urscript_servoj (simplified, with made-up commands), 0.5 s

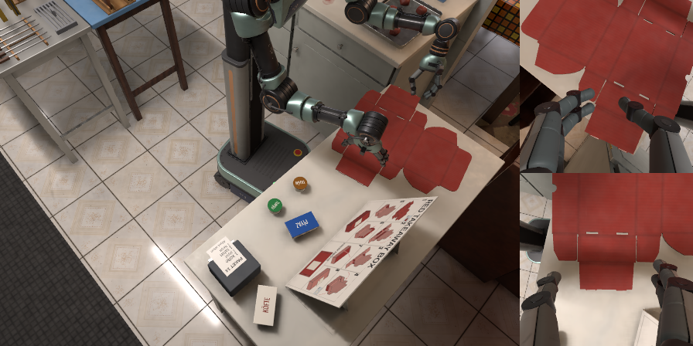R joints 17 1 91 19 -106 1, 506 -168 943, 1 31 -95, 100 7 3, 126, tips 0 -75 146, 12 74 147, -12 74 147. L joints 22 8 81 33 -95 27, 563 192 947, 12 -43 -90, -92 -40 6, 33, tips 0 26 146, 12 -24 147, -12 -24 147. Torso joints 852. Base. Camera 587 -953 2024, -27 41 -87, 83 56 1
right: servoj([0.2888, 0.0095, 1.5825, 0.3381, -1.8443, 0.0130])
right: rq_move(0)
right: set_thumb([0.000, -0.075, 0.146])
right: set_index([0.012, 0.074, 0.147])
right: set_middle([-0.012, 0.074, 0.147])
left: servoj([0.3834, 0.1357, 1.4082, 0.5750, -1.6543, 0.4704])
left: rq_move(188)
left: set_thumb([0.000, 0.026, 0.146])
left: set_index([0.012, -0.024, 0.147])
left: set_middle([-0.012, -0.024, 0.147])
set_torso([0.852])
set_base([0.000, 0.000, 0.0000])

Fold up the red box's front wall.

right: servoj([0.2767, -0.0041, 1.5018, 0.3176, -1.7582, -0.0168])
left: servoj([0.3780, 0.1399, 1.3205, 0.5772, -1.5785, 0.4205])
left: rq_move(187)
left: set_index([0.012, -0.025, 0.147])
left: set_middle([-0.012, -0.025, 0.147])
set_base([0.000, 0.000, 0.0001])
